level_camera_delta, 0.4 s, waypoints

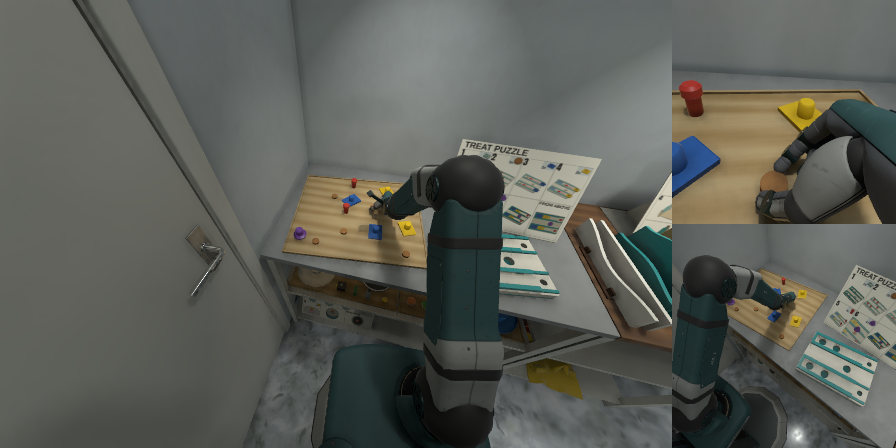R 157 657 654, -45 82 34, 61 0 79, 12, tips 16 28 124, 16 65 125, 6 44 74. Base. Camera 678, 0 76 65, 100 0 0

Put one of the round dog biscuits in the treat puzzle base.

R501482500500500500488t500509498i501491498m500500495 B500500500
